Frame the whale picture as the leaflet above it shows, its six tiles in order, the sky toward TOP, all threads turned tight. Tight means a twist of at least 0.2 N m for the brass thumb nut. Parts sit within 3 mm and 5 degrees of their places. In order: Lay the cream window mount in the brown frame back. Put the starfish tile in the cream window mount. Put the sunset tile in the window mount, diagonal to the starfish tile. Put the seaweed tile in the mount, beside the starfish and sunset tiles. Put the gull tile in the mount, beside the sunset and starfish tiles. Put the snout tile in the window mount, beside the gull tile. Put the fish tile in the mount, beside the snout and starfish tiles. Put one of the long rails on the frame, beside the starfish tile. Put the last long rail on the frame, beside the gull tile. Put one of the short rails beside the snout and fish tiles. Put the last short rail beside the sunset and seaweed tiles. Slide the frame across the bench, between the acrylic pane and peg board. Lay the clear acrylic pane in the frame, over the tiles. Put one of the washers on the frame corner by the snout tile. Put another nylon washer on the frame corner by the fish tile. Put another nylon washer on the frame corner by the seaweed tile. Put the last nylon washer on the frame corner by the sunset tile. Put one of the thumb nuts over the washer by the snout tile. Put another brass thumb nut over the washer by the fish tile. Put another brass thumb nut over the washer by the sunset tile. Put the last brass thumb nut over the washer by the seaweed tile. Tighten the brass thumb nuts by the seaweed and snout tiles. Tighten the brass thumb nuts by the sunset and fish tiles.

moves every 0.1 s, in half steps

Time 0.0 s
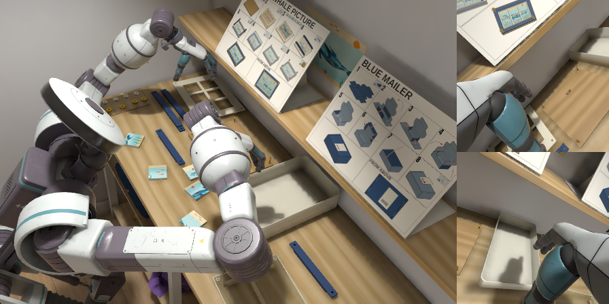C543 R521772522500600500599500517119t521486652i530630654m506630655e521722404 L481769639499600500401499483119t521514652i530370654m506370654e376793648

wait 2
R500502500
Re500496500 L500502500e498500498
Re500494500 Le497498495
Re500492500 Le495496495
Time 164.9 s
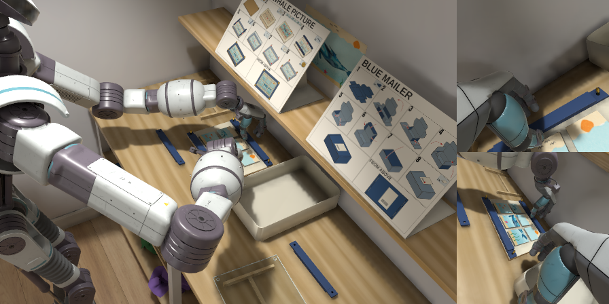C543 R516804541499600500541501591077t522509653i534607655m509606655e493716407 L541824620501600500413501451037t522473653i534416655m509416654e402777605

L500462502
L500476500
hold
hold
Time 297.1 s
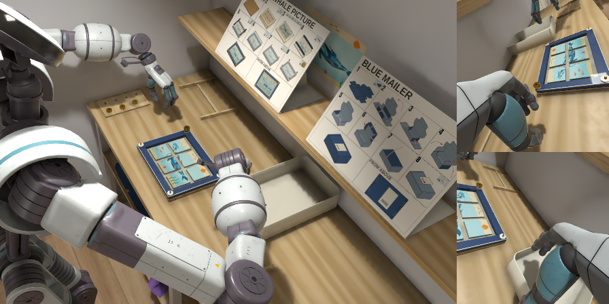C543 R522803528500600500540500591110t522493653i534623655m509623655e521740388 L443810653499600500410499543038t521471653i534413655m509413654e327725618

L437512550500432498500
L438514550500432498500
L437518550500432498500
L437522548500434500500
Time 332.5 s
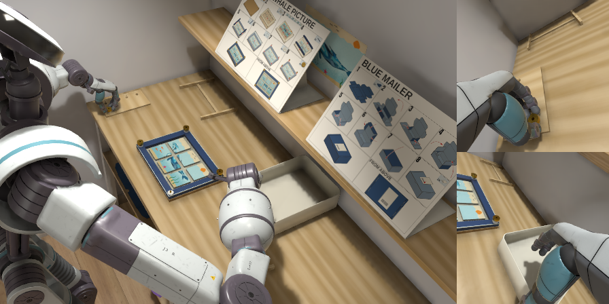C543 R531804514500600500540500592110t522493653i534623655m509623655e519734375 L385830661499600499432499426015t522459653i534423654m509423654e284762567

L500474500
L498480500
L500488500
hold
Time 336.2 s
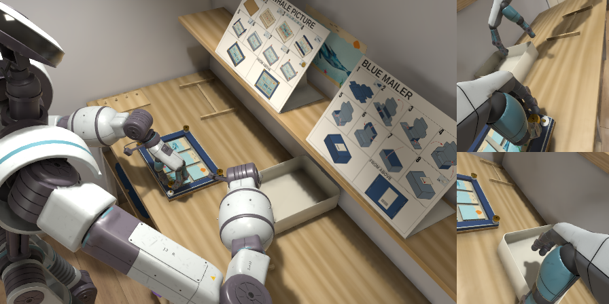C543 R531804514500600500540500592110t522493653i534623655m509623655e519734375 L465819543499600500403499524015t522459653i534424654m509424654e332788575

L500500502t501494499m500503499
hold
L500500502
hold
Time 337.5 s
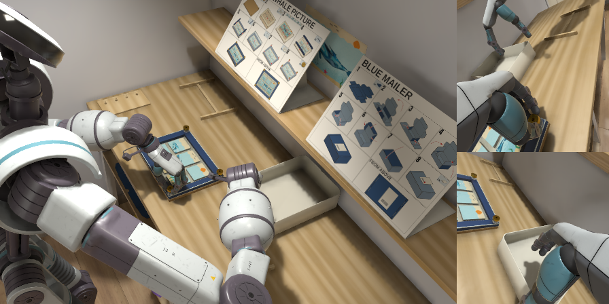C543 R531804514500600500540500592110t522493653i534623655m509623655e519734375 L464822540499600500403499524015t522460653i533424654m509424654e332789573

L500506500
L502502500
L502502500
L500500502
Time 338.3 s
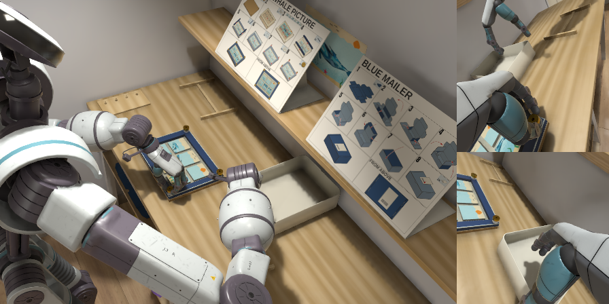C543 R531804514500600500540500592110t522493653i534623655m509623655e519734375 L464823540499600500403499524015t522460653i533424654m509424654e331789572

L503502496t500491498m500504499
L504502501t500490497i499505498m500504498
L504500503t501490497
L500500502m500505498
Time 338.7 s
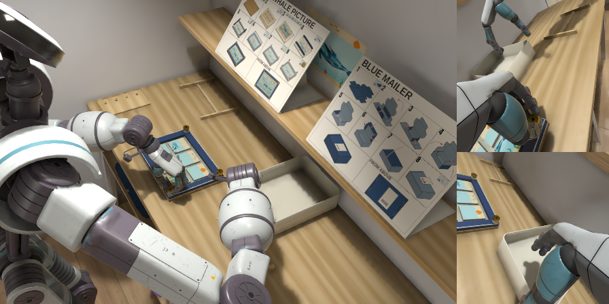C543 R531804514500600500540500592110t522493653i534623655m509623655e519734375 L464823540499600500403499524015t521460653i533425654m509425654e332789572

L498500500
L498500500t501490497
hold
hold
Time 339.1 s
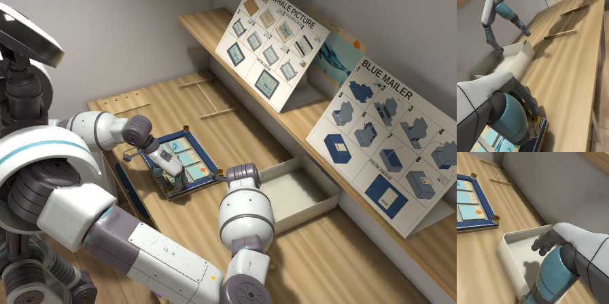C543 R531804514500600500540500592110t522493653i534623655m509623655e519734375 L464823540499600500403499524015t521459653i533424654m509424654e331789572

L500502500
L500504500500508500500
L500504500500546500500e521470552
L498502502500584500500
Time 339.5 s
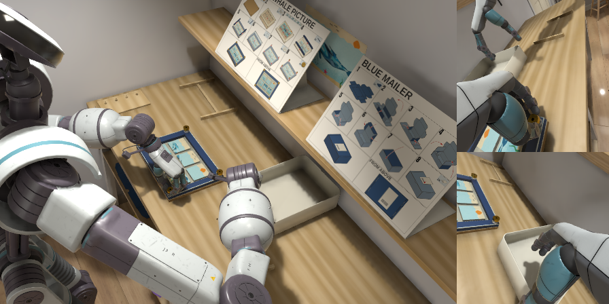C543 R531804514500600500540500592110t522493653i534623655m509623655e519734375 L464824540499600501411499545015t521459653i533424654m509424654e333787577

L499502504500604502500e569440595
L501502504498608502500
L501500504498612502500e601472548
L501500504498610502500t500492498i499505499m500504498
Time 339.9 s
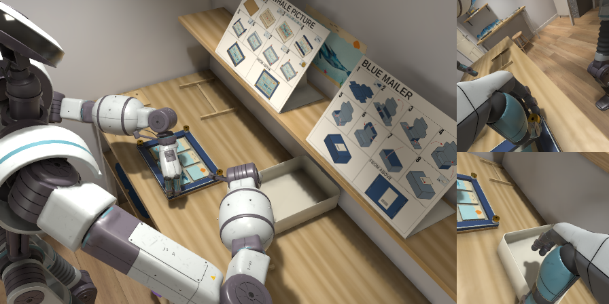C543 R531804514500600500540500592110t522493653i534623655m509623655e519734375 L464824541500600501460499592014t522459653i533424654m509424654e350777592

L501500504498578502500t500497499i500502499m500502499
L499500504500534502500t500501500i500499500m500501500
Lm500499500
Lt500501500
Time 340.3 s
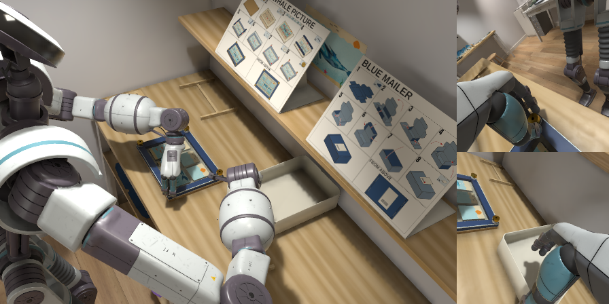C543 R531804514500600500540500592110t522493653i534623655m509623655e519734375 L464824541500600500494500600017t522460653i534422654m508422655e360775594

Lt500501500i500499500m500499500
Lt500503500i500498500m500498500
Lt500507500i500493500m500494499
Lt500507500i500492500m501492499
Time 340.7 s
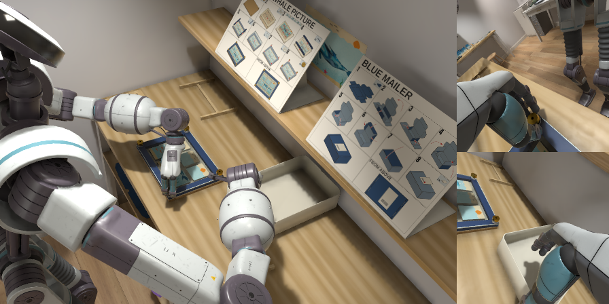C543 R531804514500600500540500592110t522493653i534623655m509623655e519734375 L464824541499600500494500600026t522464653i534418654m508418654e360775594

Lm501493500
Li500499501m501498501
L502494500t499503501i500499501m500499501
L502486500i500501500
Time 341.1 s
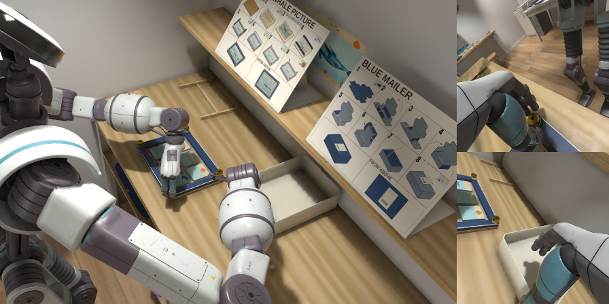C543 R531804514500600500540500592110t522493653i534623655m509623655e519734375 L464823541499600500493500600034t522468653i534414655m509414655e360775595

L500472500
L498460500t500501500
L500454500
L500460500
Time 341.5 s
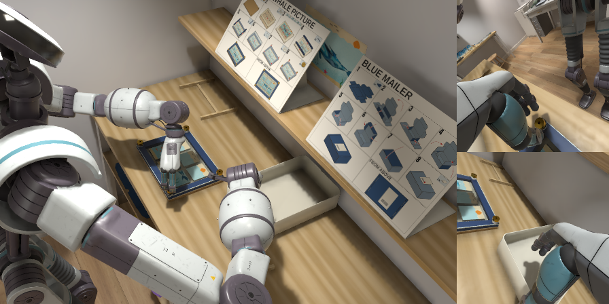C543 R531804514500600500540500592110t522493653i534623655m509623655e519734375 L464815541500600500494499600036t521470654i534415654m509414655e361773596

L500476500
L500490500
hold
hold
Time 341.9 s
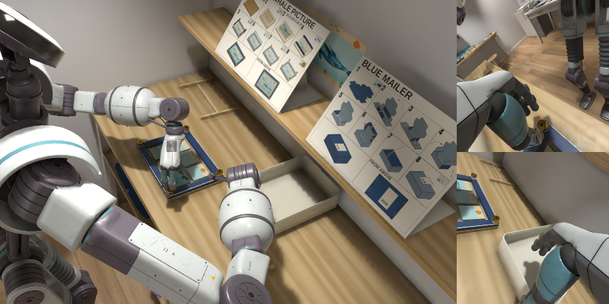C543 R531804514500600500540500592110t522493653i534623655m509623655e519734375 L464812541499600500493500600036t521470653i534415654m509414655e362773597

R489498504500492500500t500501500i500499500m500499500 L501496518500490500500
R476494508500480500500t500504500i500496500m500496500 L503490541500480500500
R458490517500464500500t500508500i500492500m500492500 L506484572500464500500
R445490525500452500500t499510500i500490500m500490500 L507480599500452500500
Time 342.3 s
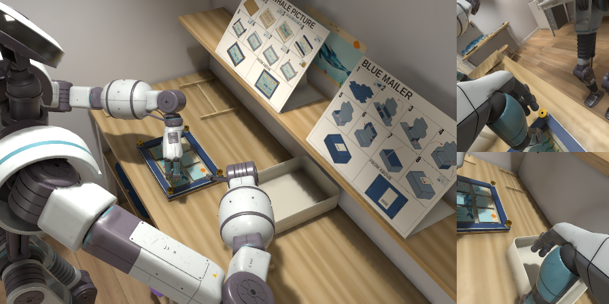C543 R525803516501600500522500598098t522499654i533617655m509617655e520733376 L465810552499600501474499597036t521470653i534414654m509413655e357770599

R434490529500444500500t499511500i500490500m500489500 L508482619500442500500
R428492530500438502500t500511500i500490500m500489500 L510484628498438500500
R426494530500436502500t500511500i500489500m500489500e522486548 L510492630500436500500
R425498532500434502500t500510500i500489500m500489500e521492556 L512498630500434500500
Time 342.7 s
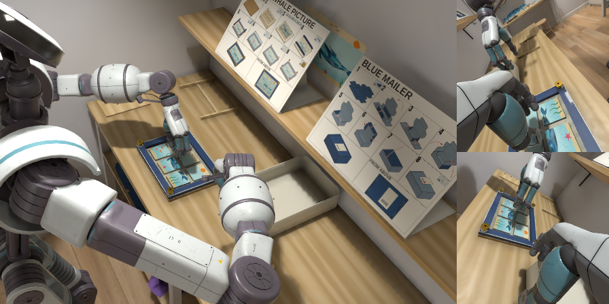C543 R510801523501600500477500597072t521512654i533604655m509604655e524730384 L467807579498600499434499575036t521470653i534414654m509413655e345763604

R428504530500434502500t500509500i500489500m500489500e515502564 L512508630500434498500
R427506532500434502500t500509500i500489500m500488500e512510571 L512516630502434498500
R424514531500436502500t500509500i500489500m500488500e509516579 L510526628502436498500
R425518532500436502500t500509500i500495500m500495500 L509534625502438498500
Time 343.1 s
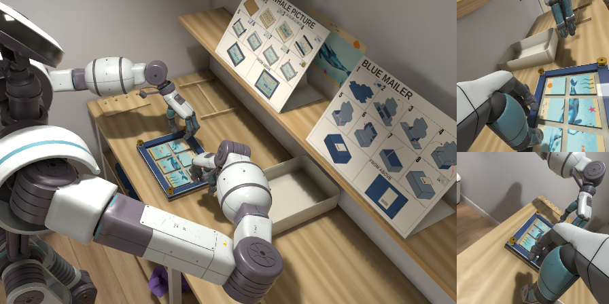C543 R494803529501600501435500576047t521523654i533590655m509589655e526732398 L470811606499600498407499537036t521470653i534414654m509413655e338760604

R425522532500434502500t500508500i500495500m500495500 L510536619504440499500
R426530530498434502500t500502499i500497499m500497499 L510538607504446501500
R426536530498436500500t501512497i499490498m500491497 L506534580502460500500
R428536530500438500500t500501500i500498500m500499500e490522606 L505524552502474498500
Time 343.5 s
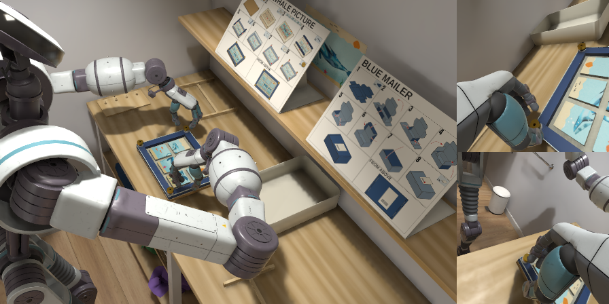C543 R478810536500600501407500537032t522532652i533584654m509583653e526738418 L472818627498600498400498503036t521470653i534414654m509413655e338762603

R430538528500440500500t500506499i500498500m500498500 L502514523504486499500
R437536526498446500500t501514497i500495499m500495499
R452530520498458500500t500498501i501502501m500502501 L500500498
R469520513500472500500
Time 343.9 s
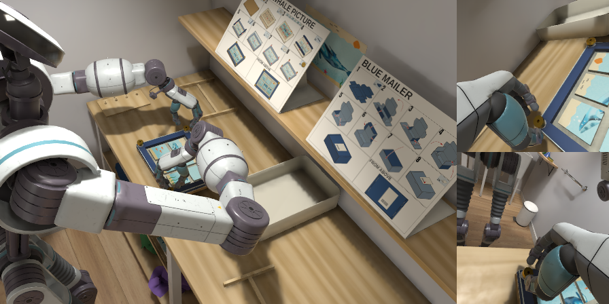C543 R466817541500600500400500501025t522537652i534583654m509582654e522743437 L472819629499600500400499499036t521470653i534414654m509413655e338763602

R485510505500488500500
Ri500502500
hold
R500500498500500500500
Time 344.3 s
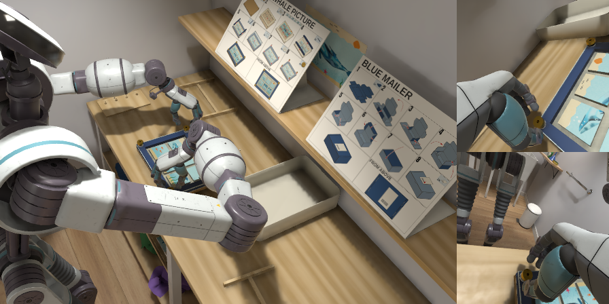C543 R465817541500600500400500499036t521530653i534586655m509586655e521743440 L472819628499600500400499499036t521470653i534414654m509413655e338763602

R500502500500496500500t500502500i500498500m500498500 L500502500500494500500t500497500m500502500e502514488
R502510500500478500500t500505499m500498499 L502508498498464500500t500496499e502554456
R502516498500456500500t500502500m500498500 L501514496498432500500t501489498i499504500m500505499e501578433
R500520498498444500500i500499500 L499522496500412500500t500499500i500502500m500501500e509584424
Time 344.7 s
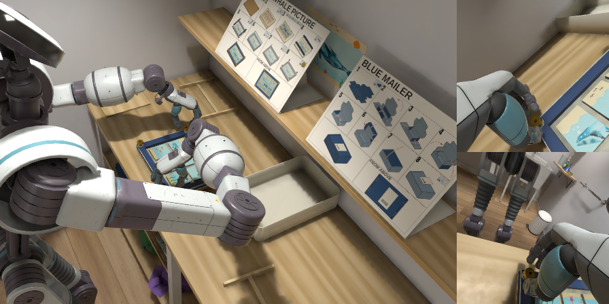C543 R465820541500600500403500477031t522533653i534584655m509584654e520743444 L472821628499600498406498467027t522464652i533416654m509417654e338772594

R502516500498440498500 L502514500504402501500t500495499i500502500m500503499e530584420
R500516502500436498500 L502514498504396501500t499505501i500499500m500499500e558588411
R500514502500432500500 L502514498502390502500
R500510502498430500500e479480574 L503512496502386502500t500504501
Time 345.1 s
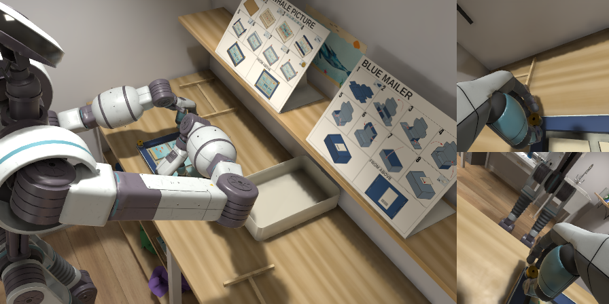C543 R465823541499600501424500435032t521532653i534584655m509584655e516742458 L472824628500600498456498410030t521467653i533416654m509416654e349790576

R500506502498428498500e480474570 L504506499504386503500
R500504502498436498500t500503500i500497500m500497500 L505504497503400505500t500497500i500501500m500502500
R500502500498464498500t500505500i500494500m500495500 L503502496503440505500t500494500i500505500m500505500
R500502500498488498500t500505500m500495500 Li500508500
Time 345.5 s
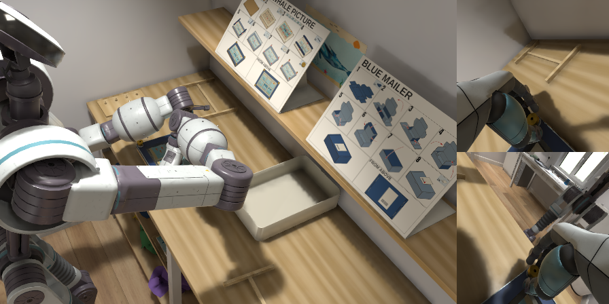C543 R466824541500600500451500413025t521535653i534580655m509581655e513738468 L473825627500600499511499401025t521464653i533419654m509419654e370799562

Rt500505500i500494500m500495500 Lt500495500i500504500m500504500
R498498500500500500500t500505500i500495500m500499500 Lt500496500i500504500m500504500
Rt500501499i500499499m500499499 Li500499500m500504500
Rt501509497i499496498m500495497 Lt500494498i500503499m500502499
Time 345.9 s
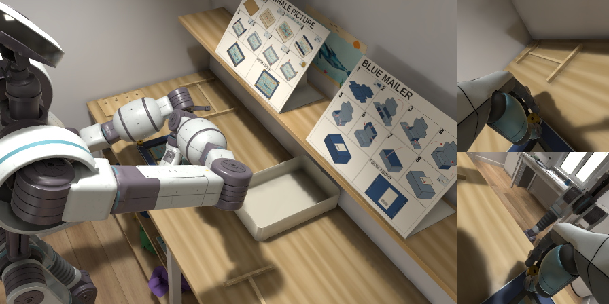C543 R465823541500600500452500412019t522538653i534576654m509579655e513738469 L473825627499600500511500401018t521461654i533422655m509424654e371799562

Rt501516494i499493497m500491496 Lt501486496i499507498m500504498
Rt501518494i498492497m500490496
Rt502520493i498491497m499489496 L500498502t502485495i499507498m499505498
R500500500500514500500 L500498502500512500500t502482494i499509497m499507497
R500500500500556500500m499489496e515514458 L500500502500552500500t502479493i499510497m499508497e435486535
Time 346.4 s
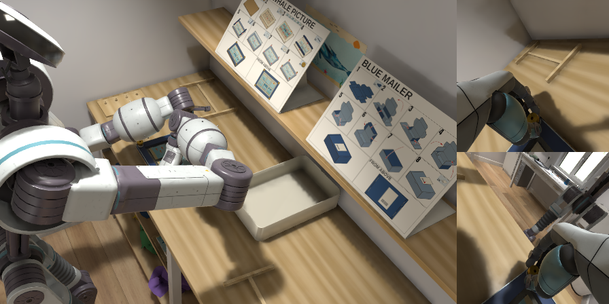C543 R465824541500600500451500413015t522541652i533574653m509578654e513738468 L473825627499600500510500401015t521459653i533423654m509424654e370799563

R500500498500594500500t501520493i499491497 L497500504500588500500t503476491i498511496m500509496
R500500498500612500500t502524492i499489497m500487495 L495498503498606498500t503473490i498512496m500510496
R500500498502614500500t502527490i498488496m500485494e528528383 L495498503498608498500t503472489i497513496m500511495e384436581
R502500498502614500500t503529489i498487495m499484493 L495498503498608498500
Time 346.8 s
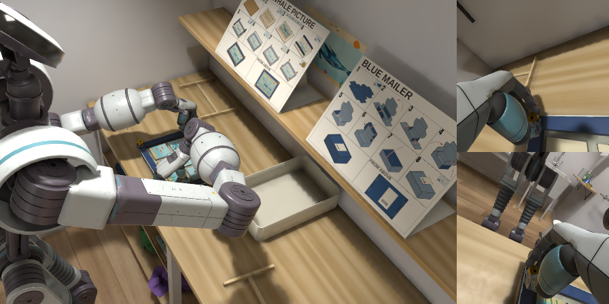C543 R465824541501600499404501472014t522541652i534573654m509578654e518744449 L472825627498600500442499419013t522458652i534424654m509425653e348789577

R502500498502612500500t503528489i498488495 L497498504499606496500t502474489m500510495
R502500498504604501500t503527490e514514387 L498498502497598495500t501475490
R502500498504594501500t503526490m500486494 L500498502496588497500t501476491i498513495m500509496
R500500498504586501500e492530407 L502498502496582497500
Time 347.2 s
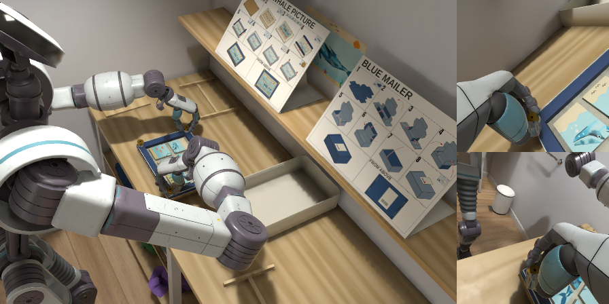C543 R465824540501600499411502545012t521543652i534573653m508576654e521747427 L472825628499600501403499477013t522457652i533423654m509424653e338772595

R500500500504584501500t504524491i497489496m500487495e463572406 L500498502496580497500t501478492e517442554
R500500500502582500500e452582416 L502498500498578500500i498512496e529438554
R500500498502582498500t503523491m500488495 L502498500498576500500e544444550
R500500500502582498500t503523492 L502498500498576500500t503477491
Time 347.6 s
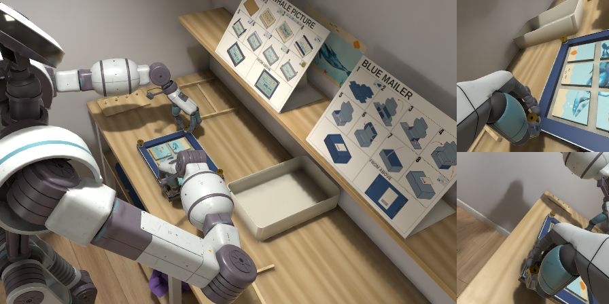C543 R465824540500600499453501588013t521542652i534574653m508576654e513761411 L472825628499600501406499533013t521458652i534424654m509424653e343760606

R500500500502584498500t503522492 L500498500498578500500
R500500500502588498500m500489495 L502498500500584500500
R500500500501594496500 L502498500500590502500
R498500502501602496500 L502498498500598502500t502476491i498513496m499511496
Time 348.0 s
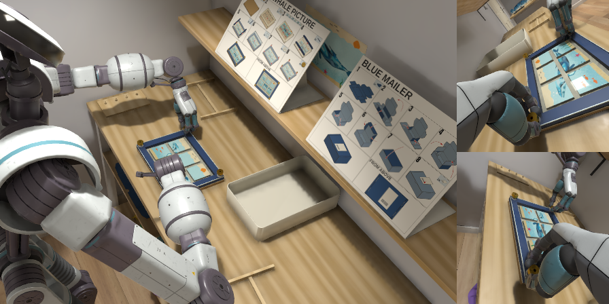C543 R465824540499600499515501599013t521542652i534573653m508577654e499778405 L472825629501600500442500582013t522457652i534424654m509424653e360759608

R498500502501610496500 L504498499500604502500
R497500504501614496500e377594564 L504498499502606502500
R497500504499614496500 L504498499504606503500
R498500502498582498500 L502498498503578505500t502477492i497511496m500509496
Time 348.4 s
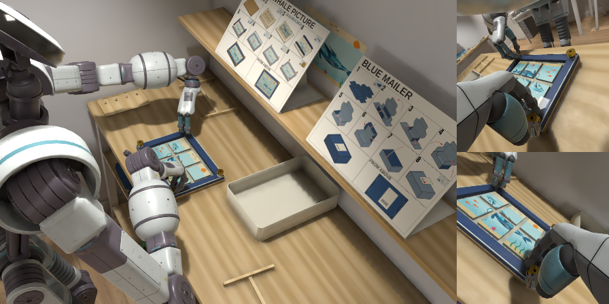C543 R465824540499600501583500556013t521542652i534573653m508577654e473797415 L472825629501600499515501599013t522458652i534424654m508425654e383754608

R496500499498536498500 L502496500501534504500
Lt502479492m500508496
L500498498502500502500t501486495i499508497m500506497
Rt504520493i498490497m500489496 Lt501489497i499507498m500505498
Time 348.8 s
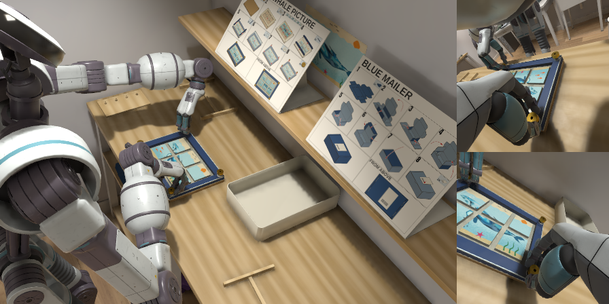C543 R465824540500600501591500542013t521542652i534573653m508577654e468800420 L473825629500600499530501596013t522458652i533424654m508424654e388753608

R498500500498500500500t502509497i499496498m500495498 Lt500495498i499503499m500502499
Rt500499500i500500499m500500499 Lt500499500i499500500m500500501
Ri500501500m500501500 Lt500499500i500499500m500499500
Rt500499500 L500498500t500499500i500499500m500499500
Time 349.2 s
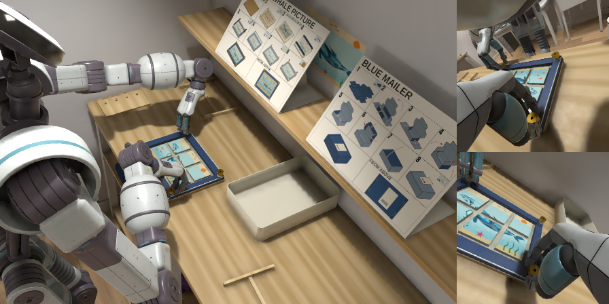C543 R465824540500600500591500542017t521540652i534575654m508579654e468800420 L473825628499600499530501596017t522460653i534422654m508423654e388753608

Ri500501500m500501500 Lt500500499i500499500m500499500
Rt500498500i499501500m500501500 Lt500501500i500498500m500498500
Rt500493500i499506500m500506500 Lt500507500i500494500m500494500
Ri499507501m501507500 Lt500508500i500493500m501492500
Rt501494501i499508501m501507500 Lt500507500i500496500m501495500
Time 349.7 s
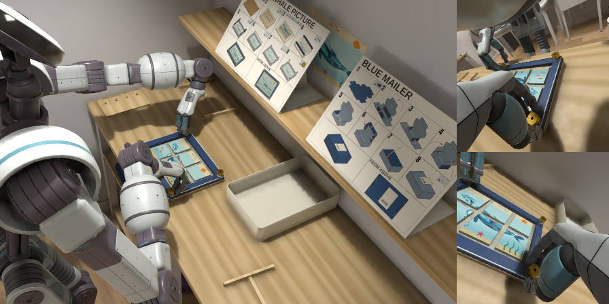C543 R464824540500600500591500542029t521534652i534582654m509585654e468800420 L473825628499600500530501596030t522466653i534415654m509416654e388753608

R500498500500498500500i500503501m501501500 Lt500503500i500499500
R504498499500466500500m500498500e546476471 L498500500500468500500i500501500m500501500e471502505
R507498497500422500500 L498498498500426500500i500501500
R509498495500394500500e619422421 L496498499500400500500
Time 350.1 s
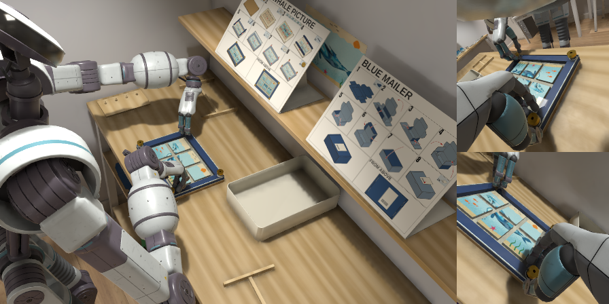C543 R465824541501600499577500564032t521532653i534584655m509584654e477795414 L473825628499600500505500600032t521468653i534416654m509416654e382754609

R503498494500386502500e624408430 L496500497500392498500
R503498496501390504500 L496498501498394498500
R502498498501396506500 L496498501498400498500
R504498501501402506500 L498500502498408498500
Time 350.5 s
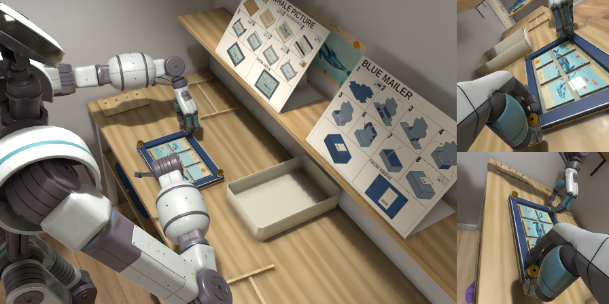C543 R465824540502600499507501600032t521532653i534584655m509584654e500776405 L472825628498600500435498576031t521468653i534416654m509416654e359758608

R506498501501410504500 L498500500499416496500
R506498501501416504500 L498500500501420496500
R504498501499418504500 L498500498501422496500e432524472
R504498503499418504500 L501498496501424496500e453564443
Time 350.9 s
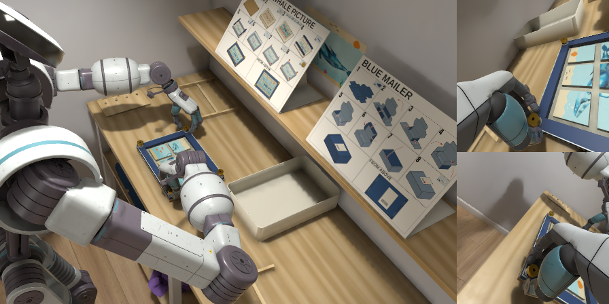C543 R466824540502600500440501580032t521532653i534584655m509584654e515759411 L472824628499600499402499520031t521468653i534416654m509416654e342760605

R502500502499418504500 L498502498500422498500e470586426
R502498502497416504500 L498500500500418500500e482576430
R502498502498412502500 L500500500502416500500
R501498504498406502500 L500498500504410501500
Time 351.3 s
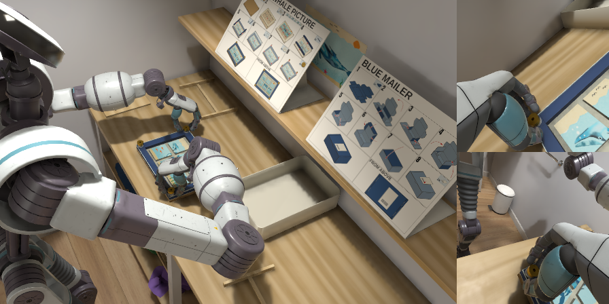C543 R466823540501600501404501529032t521532653i534584655m509584654e519752426 L472824628499600499408498462031t521468653i534416654m509416654e338776591

R499500504498396502500 L500502498502402500500e539584415
R499498504498388502500 L502500498502394500500
R499500504498384500500 L502500498504392501500
R499500504498384500500e476464624 L504500499504390503500
